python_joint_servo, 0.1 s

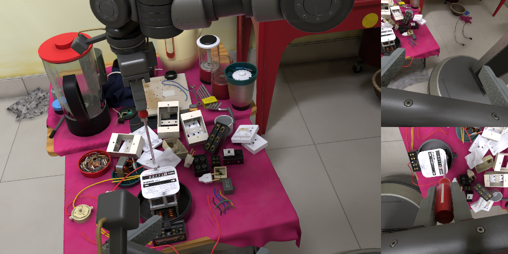R joints 10 3 14 81 15 -91 142, 458 -378 303, 0 0 -100, 16 -99 0, 20. L joints 59 28 -103 84 -37 32 -154, 369 45 428, -45 -74 -49, -87 50 5, 110. Torso joints 772. Camera 371 296 808, -1 -75 -66, -99 8 -9
right.servo_j([0.170, 0.044, 0.243, 1.419, 0.259, -1.594, 2.473])
right.gripper.move(0.020)
left.servo_j([1.031, 0.491, -1.794, 1.475, -0.647, 0.567, -2.680])
left.gripper.move(0.110)
torso.move(0.772)

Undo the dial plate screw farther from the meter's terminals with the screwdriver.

right.servo_j([0.182, 0.048, 0.206, 1.403, 0.423, -1.594, 2.658])
right.gripper.move(0.000)
